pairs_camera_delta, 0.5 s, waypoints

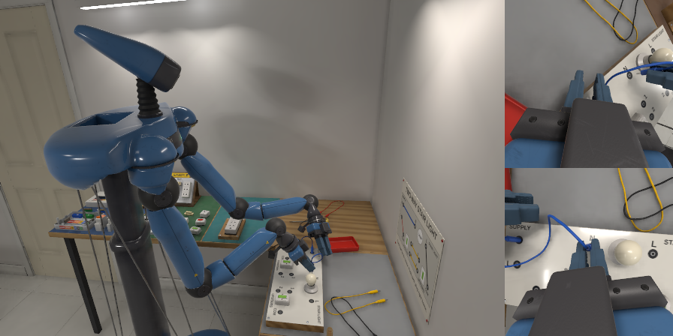R 222 377 1208, 61 72 33, 8 36 -93, 10. L 307 351 1307, 23 88 -41, -83 -5 -55, 19. Base. Camera 888, -6 -93 -36

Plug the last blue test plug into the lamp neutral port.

R: position x=+1 y=+10 z=+4 rotation rx=-0.3 ry=-1.1 rz=+3.0 grip=-10 | L: position x=+0 y=+0 z=+0 | base forward=+0 left=+0 turn_left=+0.0
